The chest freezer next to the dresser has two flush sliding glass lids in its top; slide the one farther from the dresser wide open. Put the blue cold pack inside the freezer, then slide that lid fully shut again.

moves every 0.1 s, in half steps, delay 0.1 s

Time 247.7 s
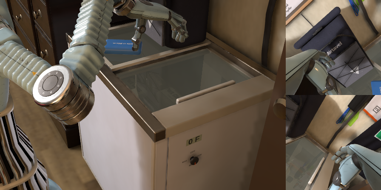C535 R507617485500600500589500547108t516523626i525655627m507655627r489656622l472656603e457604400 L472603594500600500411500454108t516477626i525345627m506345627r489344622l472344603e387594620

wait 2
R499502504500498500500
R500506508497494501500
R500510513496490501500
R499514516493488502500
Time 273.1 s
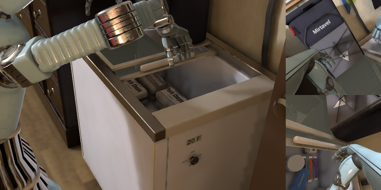C535 R527660534523588459534532588108t516523627i525655627m507655627r488656622l472656603e483589450 L462637598515599496407513465108t516477626i525345627m506345627r489344622l472344603e361625627

R413492523490470486500
R415496524491470489500e489476515
R429496520492476491500
R450498513494484494500
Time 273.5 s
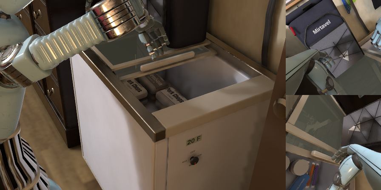C535 R509658540541582461516536592108t516523627i525655627m507655627r488656622l472656603e481585451 L462637598516599497407513465108t516477626i525345627m506345627r489344622l472344603e361625627

R473500506497490497500
hold
hold
R499512502
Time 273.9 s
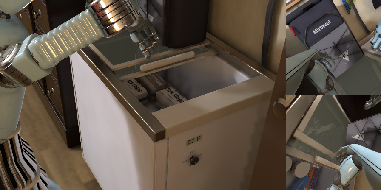C535 R504658541546580461512538592108t516523627i525655627m507655627r488656622l472656603e480583453 L462637598516599497407513465108t516477626i525345627m506345627r489344622l472344603e361625627

R496526505
R497530503
R500526500
R500522500
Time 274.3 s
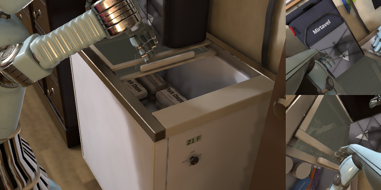C535 R504663542546580461512538592108t516523627i525655627m507655627r488656622l472656603e481584455 L462637598516599496407513465108t516477626i525345627m506345627r489344622l472344603e361625627

R499518497
R503510490
R510502482
R515502473
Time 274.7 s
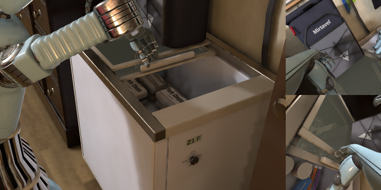C535 R504666541546580462511537592108t516523627i525656627m507658626r488656622l472656603e483586455 L462637598516599496407513465108t516477626i525345627m506345627r489344622l472344603e361625627

R518504468m500497501e494502471
R523504459m499496502e492504464
R529504446i499498502m499496502e492512451
R539504430m499495502e488518438
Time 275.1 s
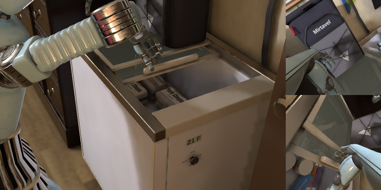C535 R508666534546581463510536593108t516523627i525656626m507658626r488656622l472656603e481587448 L462637598516599496407513465108t516477626i525345627m506345627r489344622l472344603e361625627

R544504420e483522428
R548504414i499497501m500494502e479526426
R551502411m500494502e475528427
R551502411m500494502e472528435
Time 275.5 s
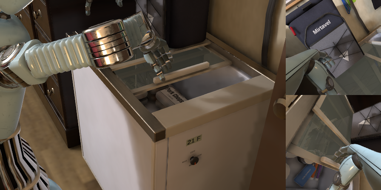C535 R516666518546581463510536593108t516523627i525656628m506657627r488656622l472656603e477592432 L462637598516599496407513465108t516477626i525345627m506345627r489344622l472344603e361625627

R549504413m500494502
R547504416
R544504420m500494502
R539504430
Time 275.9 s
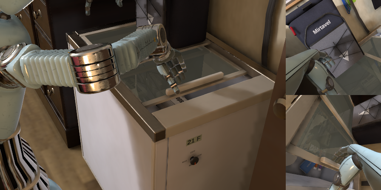C535 R526666500546581463510536593108t516523627i525655628m507656627r488656622l472656603e471599418 L462637598516599496407513465108t516477626i525345627m506345627r489344622l472344603e361625627

R531502443
R522502457i500499500m500495501
R517504467
R514502475
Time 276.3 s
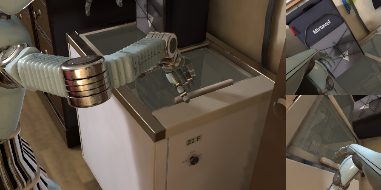C535 R531666489546581463511536593108t516523627i524654628m506655627r488656622l472656603e467603412 L462637598516599496407513465108t516477626i525345627m506345627r489344622l472344603e361625627

R512502476
Ri501501500
R505502491i500498501m500501500
Ri500496502m500504499
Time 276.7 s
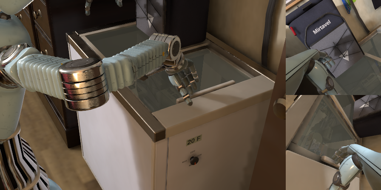C535 R533666486546581463511537592108t516523627i526658626m506650628r488656622l472656603e466604411 L462637598516599497407513465108t516477626i525345627m506345627r489344622l472344603e361625627

Ri499495502m500504499
R501502496i499494502m500503499
R496494505i499493503
R489482515i499493503m500502500
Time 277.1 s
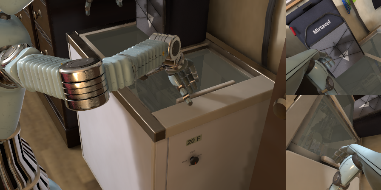C535 R533666487546581462511537592108t516523627i525658626m506655627r488656622l472656603e466604411 L462637598516599497407513465108t516477626i525345627m506345627r489344622l472344603e361625627

R476454516m500501500
R465430510i499500500
R461418504i500503499
R463420503
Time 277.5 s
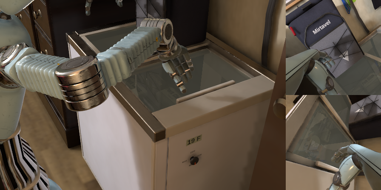C535 R527654489546580462512537592108t516523627i524652629m506656627r488656622l472656603e465603411 L462637598516599496407513465108t516477626i525345627m506345627r489344622l472344603e361625627

R470436503
R480454502
R489476501i500501500
R496492499 L501500498
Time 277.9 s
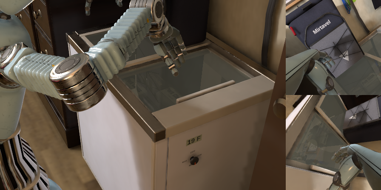C535 R521642490546580462512537592108t516523627i525654628m506656627r488656622l472656603e463602410 L462637598516599497407513465108t516477626i525345627m506345627r489344622l472344603e361625627

hold
hold
hold
R500500500
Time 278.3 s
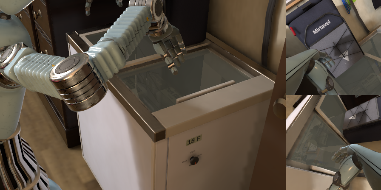C535 R521641490546580461512538592108t516523627i525655628m506656627r488656622l472656603e463602410 L462637598516599497407513465108t516477626i525345627m506345627r489344622l472344603e361625627

hold
hold
hold
hold
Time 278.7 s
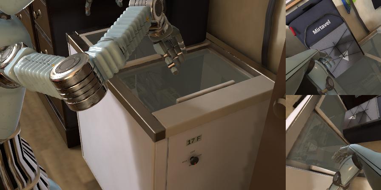C535 R521642490546580461512538592108t516523627i525655628m506656627r488656622l472656603e463602410 L462637598516599497407513465108t516477626i525345627m506345627r489344622l472344603e361625627

hold
hold
hold
hold
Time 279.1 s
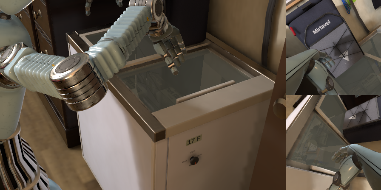C535 R521642490546580461512538592108t516523627i525655628m506656627r488656622l472656603e463602410 L462637598516599497407513465108t516477626i525345627m506345627r489344622l472344603e361625627

hold
hold
hold
hold
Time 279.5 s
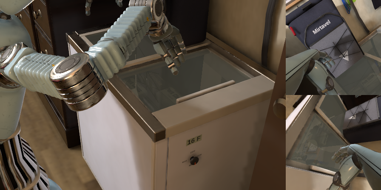C535 R521642490546580461512538592108t516523627i525655628m506656627r488656622l472656603e463602410 L462637598516599497407513465108t516477626i525345627m506345627r489344622l472344603e361625627

done
